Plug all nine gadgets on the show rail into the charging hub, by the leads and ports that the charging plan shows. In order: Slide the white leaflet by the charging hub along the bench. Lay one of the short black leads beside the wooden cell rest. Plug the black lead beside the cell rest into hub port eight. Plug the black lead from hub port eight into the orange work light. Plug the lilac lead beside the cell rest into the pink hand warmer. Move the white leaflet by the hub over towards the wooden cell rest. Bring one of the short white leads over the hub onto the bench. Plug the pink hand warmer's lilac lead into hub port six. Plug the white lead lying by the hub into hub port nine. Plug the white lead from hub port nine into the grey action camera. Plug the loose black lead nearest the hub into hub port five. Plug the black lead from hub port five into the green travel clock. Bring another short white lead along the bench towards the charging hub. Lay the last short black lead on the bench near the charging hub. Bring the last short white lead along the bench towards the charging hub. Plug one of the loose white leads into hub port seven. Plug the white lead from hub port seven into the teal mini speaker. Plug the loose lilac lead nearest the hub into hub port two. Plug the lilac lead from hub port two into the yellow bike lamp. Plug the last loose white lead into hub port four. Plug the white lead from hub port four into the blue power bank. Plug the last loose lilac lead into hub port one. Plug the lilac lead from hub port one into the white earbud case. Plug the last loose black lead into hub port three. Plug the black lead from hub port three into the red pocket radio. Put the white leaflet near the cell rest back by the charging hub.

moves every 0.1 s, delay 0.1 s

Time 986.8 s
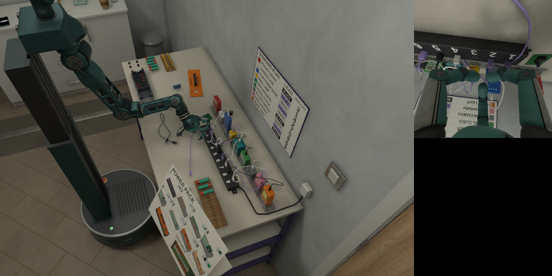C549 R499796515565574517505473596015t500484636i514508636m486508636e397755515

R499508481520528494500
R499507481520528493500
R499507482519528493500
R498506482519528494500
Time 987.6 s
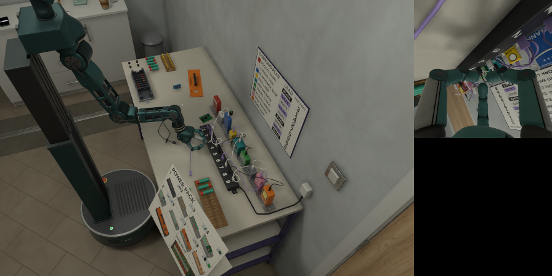C549 R499802499583555492554425539015t500484636i514508636m486508636e394757512

R496504484518529495500
R496504484518529496500
R496503485518529496500
R495503485518530496500
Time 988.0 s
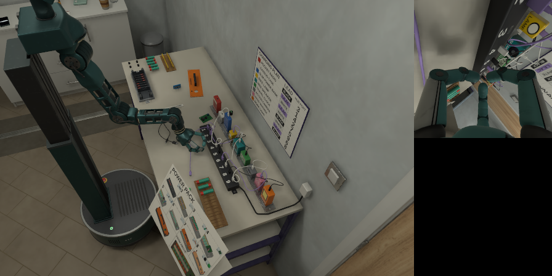C549 R497803492579555472555417494015t500484636i514508636m486508636e395756511

R494504486518530496500
R494503486518530497500
R493503486518529497500
R493502486518529497500
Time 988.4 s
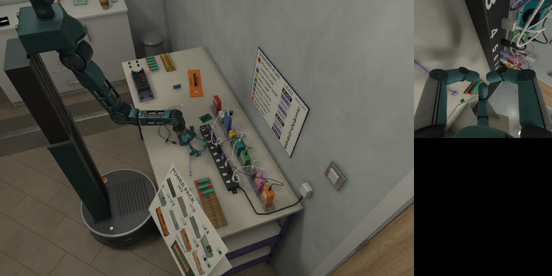C549 R494805485566560455538421451015t500484636i514508636m486508636e397756509

R492503487518530498500
R493502488517530498500
R492502488517530499500
R491501488518530499500
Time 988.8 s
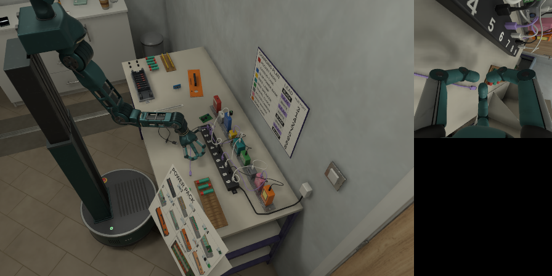C549 R490806480547571447508437423015t500484636i514508636m486508636e399754507

R491501488518530499500
R492500489517529499500
R491500489517529499500
R491500489518530499500
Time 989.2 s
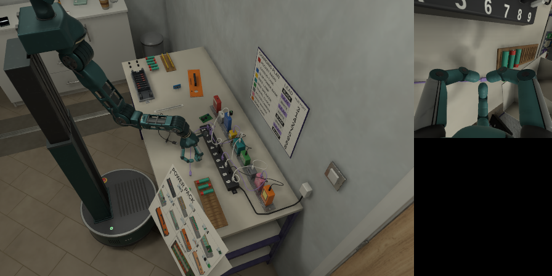C549 R486807475526583451471458414015t500484636i514508636m486508636e402753504

R490500489518530500500
R491499489518529500500
R492499491516525500500
R493499493513521500500
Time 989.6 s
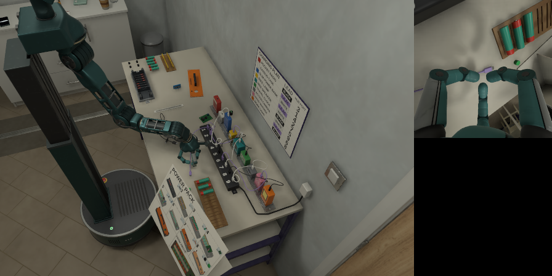C549 R482807471508594468436480426015t500484636i514508636m486508636e404752499

R494500495509515500500
R496500496506510500500
R498500498503506500500
R499499499502503500500
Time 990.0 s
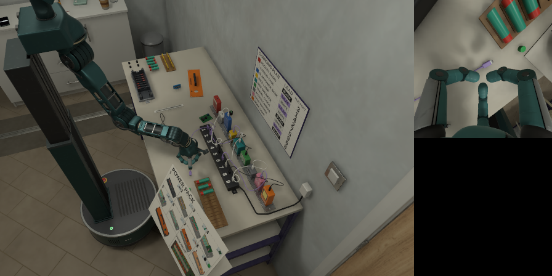C549 R479807469502598481420490441015t500484636i514508636m486508636e403751496

hold
hold
hold
R501514499
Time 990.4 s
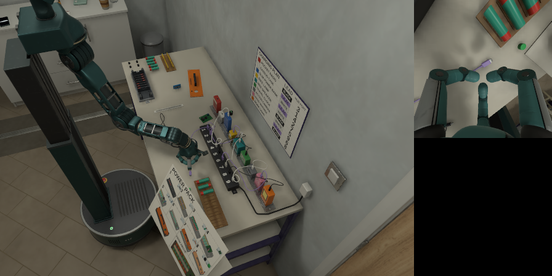C549 R479807469502598483418491443015t500484636i514508636m486508636e403751496

R502527497500499500500
R502529497
R501521499
R500514500
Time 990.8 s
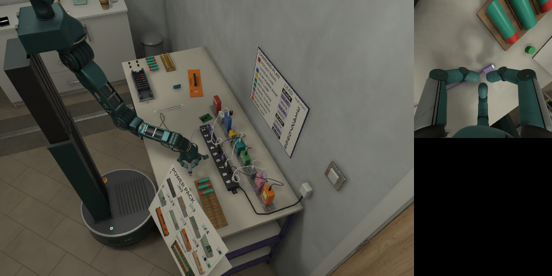C549 R479816468501598483419491442015t500484636i514508636m486508636e405751495

R500509501
R500508500
R499510501
R499509501i502501503
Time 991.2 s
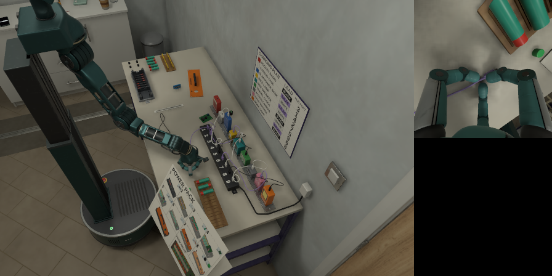C549 R480820468502598482419491442015t500484636i513507634m486508636e405750495

Ri502501505
hold
Rt500499501i503502506m499501502
Rt500502501i502501505m501499501
Rt500504501i499499504m503498501
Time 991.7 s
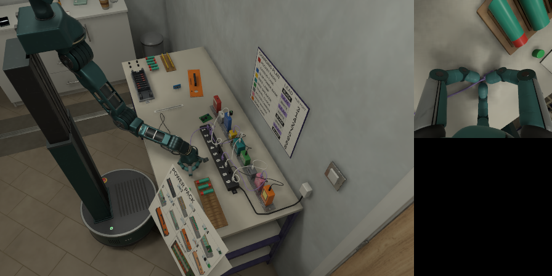C549 R480820467503598482419492442014t500484636i512507633m487508636e405750495

R499509502
Rt500504500i499499503m504498500
Rt500504501i499499504m503498501
Rt500504501m503498501
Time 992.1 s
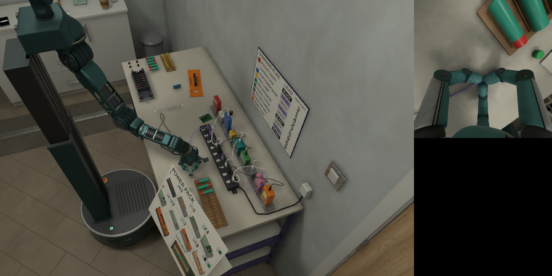C549 R480820467503598482419492442006t500489636i510506632m490506636e406750495

Rt500504501m499501501
Rt500499500i499500504
Rt500499499
Ri499500504
hold
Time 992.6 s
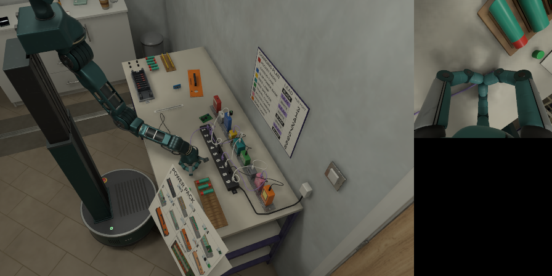C549 R480820467503598482419492442003t500491636i508505632m490506636e406750495

Ri500500504
Ri500500504
hold
Rt500502498i500500502m503498498
Rt500509494i493496496m511494492
Rt500514489i486492489m518490484
Rt500515488i484491487m520489481
Ri484491488m519489482
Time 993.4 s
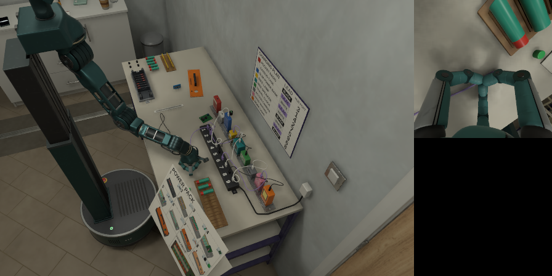C549 R480820468503598482419492442001t500492635i507504631m491505635e406750495

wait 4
R498506501
R498503501
R498500501
R498497501t500515488m519489481
R498493501t500516488i484491487
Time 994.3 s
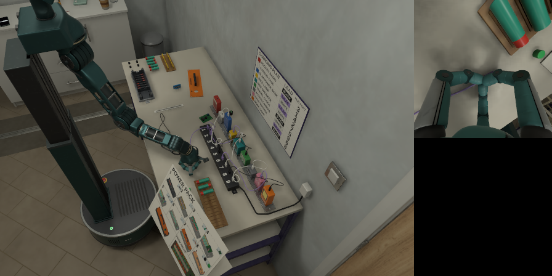C549 R480820468502598482419491442000t500492635i506504632m491505636e405750495

R499489501t500515489i485491488m518490483
R500484500t500512492i489494492m514492488
R500481500m515491487
R500480500i488493491
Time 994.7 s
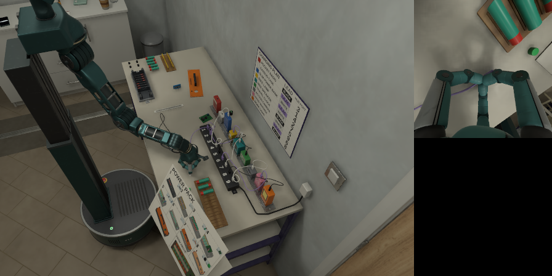C549 R480815468502598483419491442000t500492636i506503633m492505636e404751495

R500481500
R500487500
R500493500t500513490i488493490
R500497500
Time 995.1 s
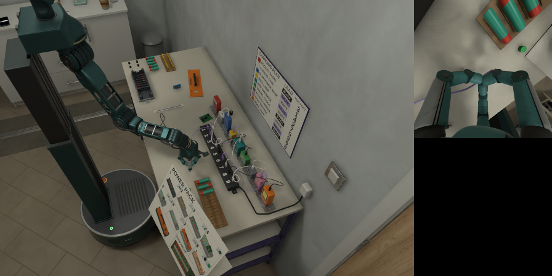C549 R480808468502598482419491442000t500492636i506503634m492505637e404751495

hold
hold
hold
Ri500500504
Ri505503507
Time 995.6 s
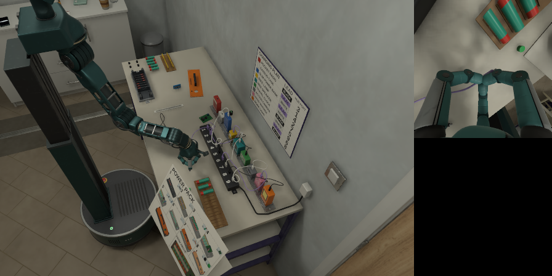C549 R480807468502598483419491442000t500492636i506503634m492505637e404751495

hold
Ri508505507m516491485
Ri510506508
Ri512507508
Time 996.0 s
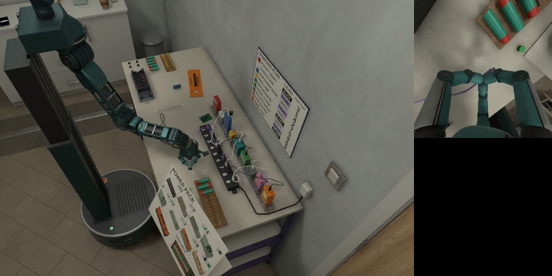C549 R480807468502598483419491442001t500492637i508505637m492505637e404751495

Ri512507507
Ri502501504
Ri496497502
Ri496498502
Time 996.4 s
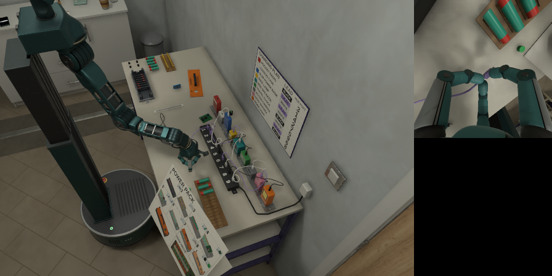C549 R480807468502598483419491442009t500493637i519511644m492505637e404751495

Ri494497502
Ri495497502
Ri492496501
Ri492496501
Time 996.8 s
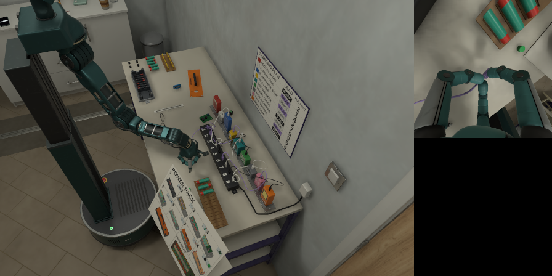C549 R480807468502598483419491442006t500493637i515509648m492505637e404751495

Ri492496501
Ri492496500
Ri492496500
Ri493496500
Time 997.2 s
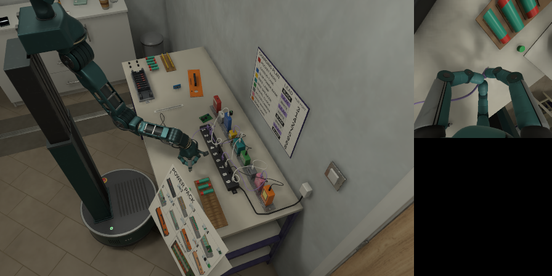C549 R480807468502598483419491442003t500493637i511506651m492505637e404751495

hold
hold
hold
hold
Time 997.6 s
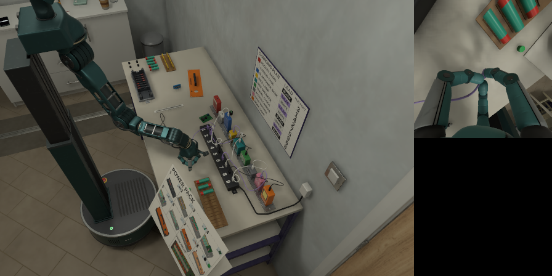C549 R480807468502598483419491442002t500493637i509505653m492505637e404751495

R501495504496494501500
R501490509491487501500
R502483515486480502500
R503479519483475502500
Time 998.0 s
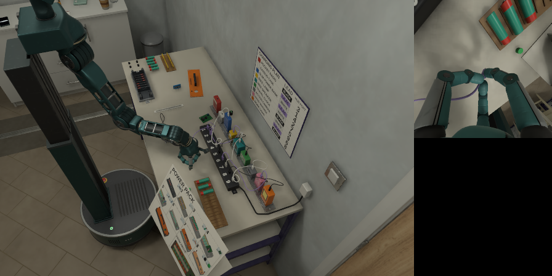C549 R480805469503597477424487436002t500493637i509505653m492505637e404751497

R504476520481472503500
R503476520480471503500
R503475521480471503500
R503475522481472503500
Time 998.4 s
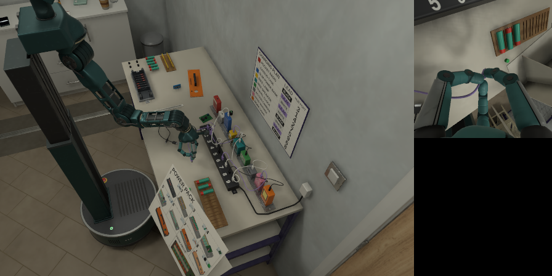C549 R482796477513588455454465418002t500493637i509505653m492505637e403753503

R503475522481472503500
R504475522481472503500
R505476523480472503500
R506476523480472503500
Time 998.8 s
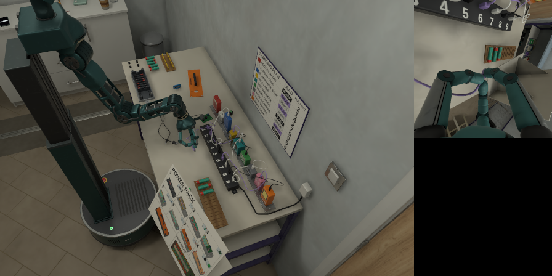C549 R483785485532574441490441420002t500493637i509505653m492505637e401754510

R506476523481472503500
R507476524481471504500
R509478524481471504500
R510479524481472504500
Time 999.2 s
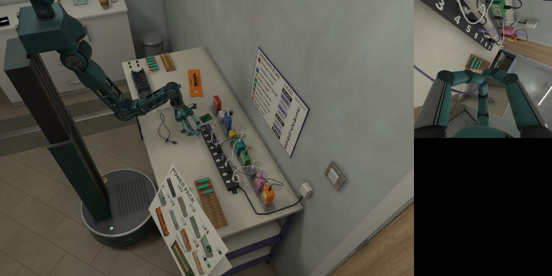C549 R487774495554559440522421442002t500493637i509505653m492505637e400754515

R512479525480472504500
R513480526480472505500
R514481527481472506500
R514482527481472506500
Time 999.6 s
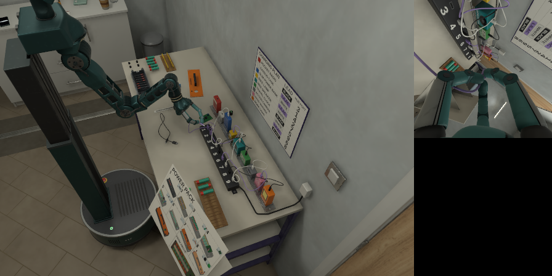C549 R492765506573548452544412480002t500493637i509505653m492505637e401754519

R515484527480472506500
R516486527480472507500
R518486528481472508500
R518488529481473509500
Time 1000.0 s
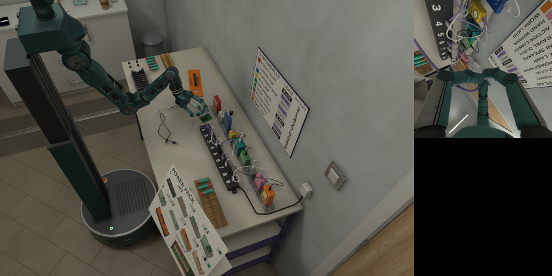C549 R499758518585544471551418524002t500493637i509505653m492505637e404752523

R518491529480473509500
R519493528480473510500
R519496527480473511500
R519498527481473511500
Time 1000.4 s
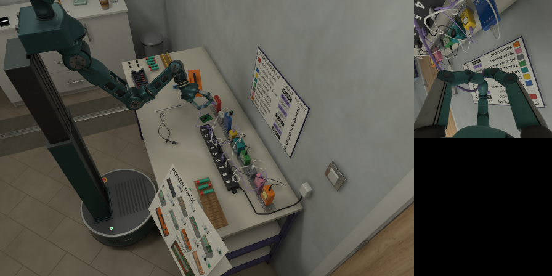C549 R506754530586551492544437564002t500493637i509505653m492505637e411747527

R517501526481473511500
R517503525480474511500
R517507523480474511500
R516510522480474512500
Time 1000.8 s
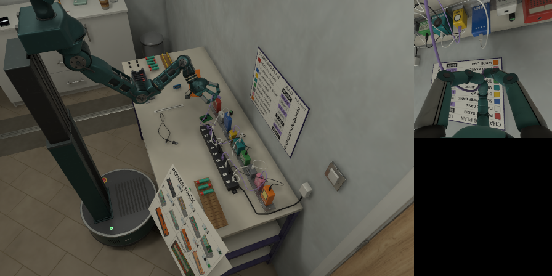C549 R514755541576564507521465591002t500493637i509505653m492505637e419741532

R514513521481474512500
R513515520481474512500
R511518517481474511500
R510519516481473511500
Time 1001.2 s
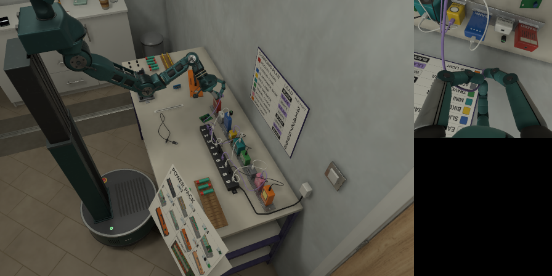C549 R520760550559580512488493599002t500493637i509505653m492505637e425734536

R507521515481473511500
R506522513481474511500
R503521510483477510500
R502517508487480508500
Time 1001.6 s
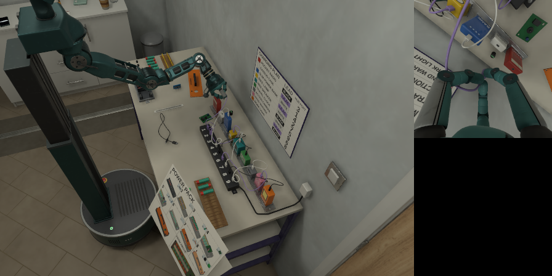C549 R523770556541591508451514586002t500493637i509505653m492505637e430726540

R500513506490484506500
R500509504493489504500
R499505502496494502500
hold
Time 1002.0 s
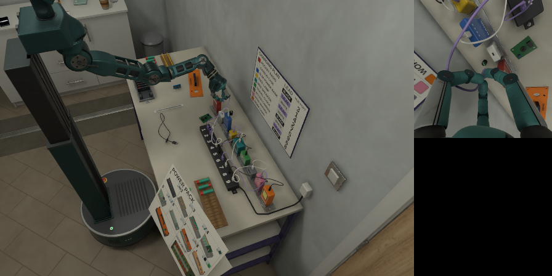C549 R523776559530595501431521569002t500493637i509505653m491505637e433721543

R500500500
hold
hold
R500504500e501505500
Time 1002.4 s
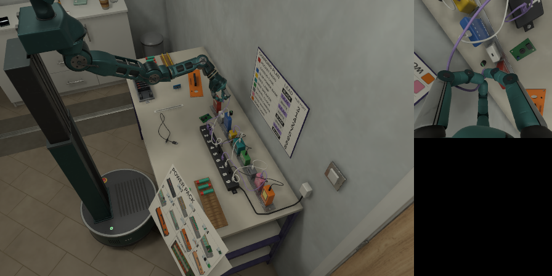C549 R523776559530596500429522567001t500493637i509505653m491505637e433721543

R500513500e501513500
R500521500e501519500
R500526500e501520500
R501524500e501519500
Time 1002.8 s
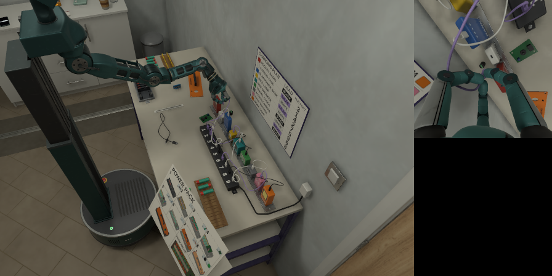C549 R522781559530596501429522567001t500493637i509505653m491505637e433726543

R500522500e501520500
R500519500e500521500
R499517500e500522500
R500511500e500519499
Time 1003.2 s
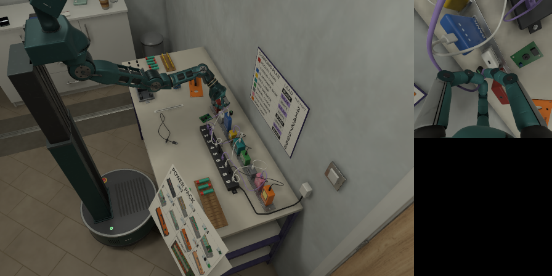C549 R523791559530595501429522567001t500493637i509505653m491505637e433734543

R500505500
hold
hold
hold
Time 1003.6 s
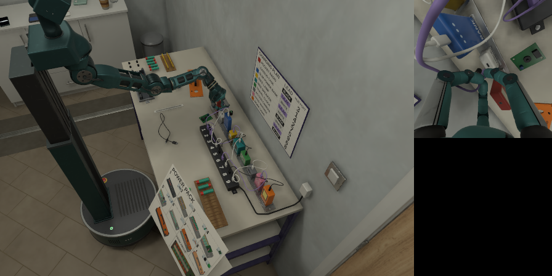C549 R523793559530595501429522567001t500493637i509505653m491505637e433739543

hold
hold
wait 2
R500499500
Re500505500
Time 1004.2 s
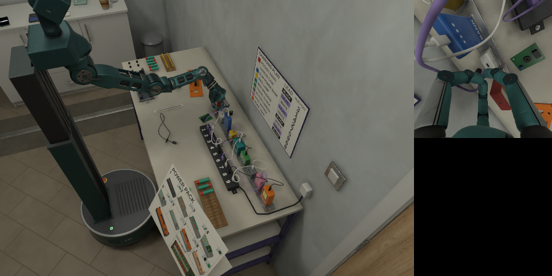C549 R523794559530595501429522567001t500493637i509505653m491505637e433739543

R500499500e500510500
Re500515500
Re501517500
Re501517500
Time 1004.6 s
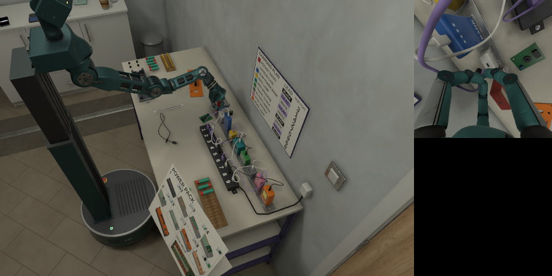C549 R523793559530595501429522567001t500493637i509505653m491505637e433742543

Re502516500
R500500500e502513500
Re502510500
hold
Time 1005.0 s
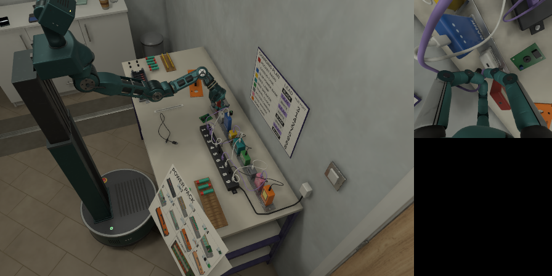C549 R523793559530595501429522567001t500493637i509505653m491505637e433749543

hold
hold
hold
R500502500500500503500
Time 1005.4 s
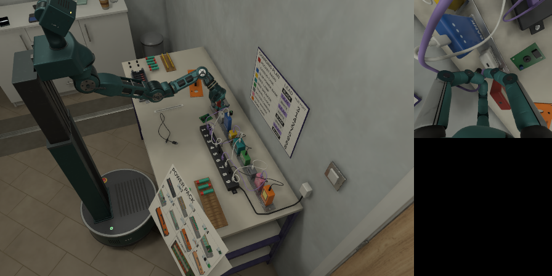C549 R523793559530595501429522567001t500493636i509505653m491505637e434750543

R500503499499500506500
R500503499499500507500
R500503499499500506500
R500501499499500504500
